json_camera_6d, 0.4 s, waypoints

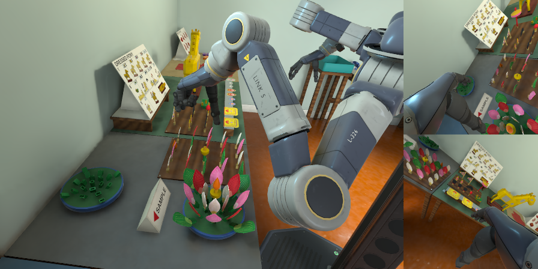R 499 -275 1116, -5 84 53, -98 -15 15, 96, tips 15 -12 123, 21 106 124, 4 106 125, -13 107 122, -28 104 102. L -10 -56 596, -5 85 53, 80 35 -49, 96, tips 15 12 123, 23 -106 124, 6 -106 125, -10 -40 66, -22 -39 60. Base. Camera 604, 5 -85 -53
{"right": {"position": [0.499, -0.275, 1.116], "rotation": [-0.205, 0.513, -0.834, -0.977, -0.153, 0.147], "gripper": 0.096, "thumb": [0.015, -0.012, 0.123], "index": [0.021, 0.106, 0.124], "middle": [0.004, 0.106, 0.125], "ring": [-0.013, 0.107, 0.122], "little": [-0.028, 0.104, 0.102]}, "left": {"position": [-0.010, -0.056, 0.596], "rotation": [0.599, -0.399, 0.694, 0.799, 0.352, -0.487], "gripper": 0.096, "thumb": [0.015, 0.012, 0.123], "index": [0.023, -0.106, 0.124], "middle": [0.006, -0.106, 0.125], "ring": [-0.010, -0.040, 0.066], "little": [-0.022, -0.039, 0.060]}, "base": [0.000, 0.000, 0.000]}

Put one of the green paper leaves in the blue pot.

{"right": {"position": [0.499, -0.275, 1.116], "rotation": [-0.207, 0.512, -0.834, -0.977, -0.155, 0.148], "gripper": 0.096, "thumb": [0.015, -0.012, 0.123], "index": [0.021, 0.106, 0.124], "middle": [0.004, 0.106, 0.125], "ring": [-0.013, 0.107, 0.122], "little": [-0.028, 0.104, 0.102]}, "left": {"position": [-0.010, -0.056, 0.595], "rotation": [0.599, -0.399, 0.694, 0.799, 0.353, -0.487], "gripper": 0.096, "thumb": [0.015, 0.012, 0.123], "index": [0.023, -0.106, 0.124], "middle": [0.005, -0.106, 0.125], "ring": [-0.010, -0.041, 0.066], "little": [-0.021, -0.039, 0.060]}, "base": [0.094, 0.063, -0.071]}
